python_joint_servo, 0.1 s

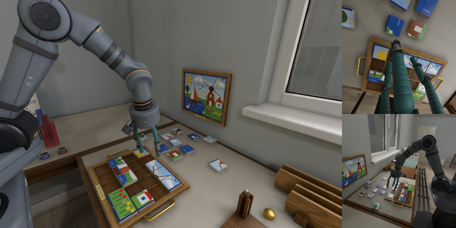R joints -49 67 23 113 -154 -42 106, 538 48 66, 20 10 -98, 82 -57 10, 70. Torso joints 629. Base. Camera 218 -410 431, 63 68 -37, 73 -68 -1
arm.servo_j([-0.855, 1.163, 0.403, 1.969, -2.681, -0.731, 1.843])
arm.gripper.move(0.070)
torso.move(0.629)
base.move(0.000, 0.000, 0.000)

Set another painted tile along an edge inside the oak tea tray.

arm.servo_j([-0.841, 1.028, 0.496, 1.814, -2.803, -0.732, 2.332])
